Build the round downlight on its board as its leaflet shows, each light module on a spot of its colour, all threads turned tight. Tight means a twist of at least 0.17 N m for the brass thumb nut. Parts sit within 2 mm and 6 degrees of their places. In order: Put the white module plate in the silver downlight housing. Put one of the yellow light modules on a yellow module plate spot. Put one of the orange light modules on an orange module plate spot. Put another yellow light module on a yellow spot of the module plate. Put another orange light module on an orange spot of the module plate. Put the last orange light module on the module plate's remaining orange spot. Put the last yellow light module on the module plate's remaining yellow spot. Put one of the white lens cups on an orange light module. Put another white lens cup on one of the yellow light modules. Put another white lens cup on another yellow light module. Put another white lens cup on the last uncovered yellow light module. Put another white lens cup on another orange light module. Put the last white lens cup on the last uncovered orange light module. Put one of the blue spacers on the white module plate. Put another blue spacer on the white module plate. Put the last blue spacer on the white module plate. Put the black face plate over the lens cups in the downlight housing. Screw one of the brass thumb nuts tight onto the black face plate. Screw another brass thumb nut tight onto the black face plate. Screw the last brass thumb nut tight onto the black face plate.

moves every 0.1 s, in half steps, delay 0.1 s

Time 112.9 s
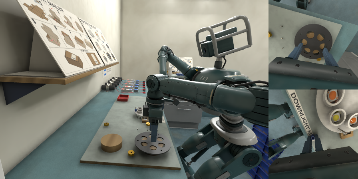C514 R547595469500600500402500518012e558497530 L521581377500600500495500400070e576527325

R497486500500504500500
R496472499500510500500
R490456499500518500500
R479444497500524500500e522476508
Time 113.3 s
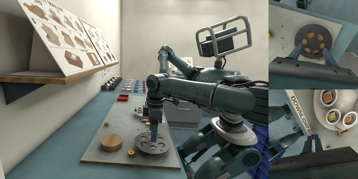C514 R546591469500600500403500523011e559496531 L521581377500600500495500400070e576527325

R460440497500528500500e519480503
R447444496500530500500e511488499
R444456497500528500500e502494494
R447470496500524500500e496498489
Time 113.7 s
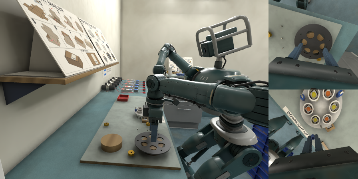C514 R537579468500600500410500543011e563492532 L521581377500600500495500400070e576527325

R459488498500518500500
R472502499500512500500
R484506500500506500500
R496506499
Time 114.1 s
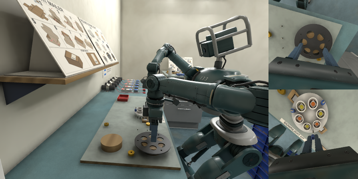C514 R529576468500600500416500554011e561492530 L521581377500600500495500400070e576527325

R500504500
hold
hold
R500514500 L501520498
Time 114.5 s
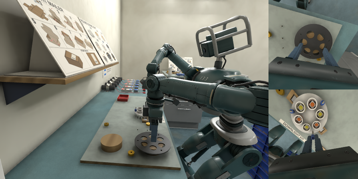C514 R529577468500600500416500554011e561493529 L521581377500600500495500400070e576527325

R502524501 L501538498e500502500
R502522501 L501534498e500502500
R500514500 L500520500
R500510500 L500514500
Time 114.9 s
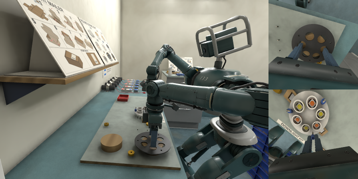C514 R529581468500600500416500554011e560494529 L521587377500600500495500400070e576528325

R500510500 L500510500
hold
hold
hold
